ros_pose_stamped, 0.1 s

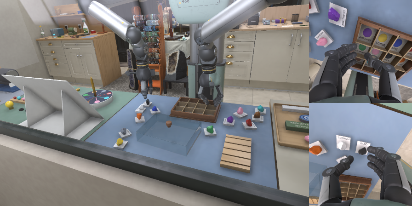R 315 -232 875, -1 -1 -100, -95 -30 1, 34, tips 0 -27 145, 23 25 147, 0 25 147, -23 25 147. L 305 106 865, -2 10 -100, 22 -97 -10, 18, tips 0 18 145, 23 -17 147, 0 -17 146, -23 -17 147. Base. Camera 1168 245 1310, -80 -40 -45, -41 91 -9
right_pose: {position: {x: 0.3147, y: -0.2322, z: 0.8752}, orientation: {x: 0.807, y: -0.590, z: 0.000, w: 0.004}}
right_gripper: {position: 0.0339}
right_thumb: {thumb_x: 0.0000, thumb_y: -0.0265, thumb_z: 0.1448}
right_index: {index_x: 0.0230, index_y: 0.0251, index_z: 0.1466}
right_middle: {middle_x: 0.0000, middle_y: 0.0251, middle_z: 0.1466}
right_ring: {ring_x: -0.0230, ring_y: 0.0251, ring_z: 0.1466}
left_pose: {position: {x: 0.3051, y: 0.1062, z: 0.8646}, orientation: {x: -0.993, y: -0.110, z: 0.002, w: 0.049}}
left_gripper: {position: 0.0178}
left_thumb: {thumb_x: 0.0000, thumb_y: 0.0185, thumb_z: 0.1448}
left_index: {index_x: 0.0230, index_y: -0.0169, index_z: 0.1466}
left_middle: {middle_x: 0.0000, middle_y: -0.0171, middle_z: 0.1464}
left_ring: {ring_x: -0.0230, ring_y: -0.0168, ring_z: 0.1468}
base: {forward: 0.0000, left: 0.0000, turn_left: 0.000}

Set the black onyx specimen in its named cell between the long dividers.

right_pose: {position: {x: 0.3105, y: -0.2318, z: 0.8634}, orientation: {x: 0.827, y: -0.563, z: 0.001, w: 0.006}}
right_gripper: {position: 0.0336}
right_thumb: {thumb_x: 0.0000, thumb_y: -0.0265, thumb_z: 0.1447}
right_index: {index_x: 0.0230, index_y: 0.0252, index_z: 0.1465}
right_middle: {middle_x: 0.0000, middle_y: 0.0252, middle_z: 0.1465}
right_ring: {ring_x: -0.0230, ring_y: 0.0252, ring_z: 0.1465}
left_pose: {position: {x: 0.2927, y: 0.1489, z: 0.8693}, orientation: {x: -0.957, y: -0.286, z: 0.011, w: 0.040}}
left_gripper: {position: 0.0299}
left_thumb: {thumb_x: 0.0000, thumb_y: 0.0243, thumb_z: 0.1454}
left_index: {index_x: 0.0230, index_y: -0.0232, index_z: 0.1466}
left_middle: {middle_x: 0.0000, middle_y: -0.0233, middle_z: 0.1464}
left_ring: {ring_x: -0.0230, ring_y: -0.0231, ring_z: 0.1468}
base: {forward: -0.0001, left: 0.0000, turn_left: 0.000}
